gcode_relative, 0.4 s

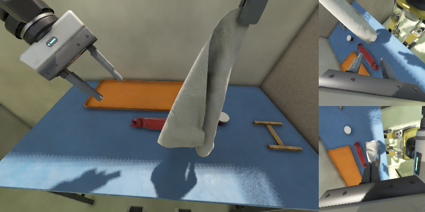R 309 -97 438, 0 0 -100, -100 1 0, 2. L 334 129 303, -3 -58 -81, -52 71 -48, 50. Base. Camera 121 4 459, 70 3 -71, 4 -100 0

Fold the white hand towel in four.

T1 G91 G1 X-0.3 Y-5.1 Z1.0 A0.0 B0.0 C0.0 S0.2
T2 G91 G1 X5.7 Y-3.8 Z-22.1 A-7.4 B11.0 C6.9 S50.5
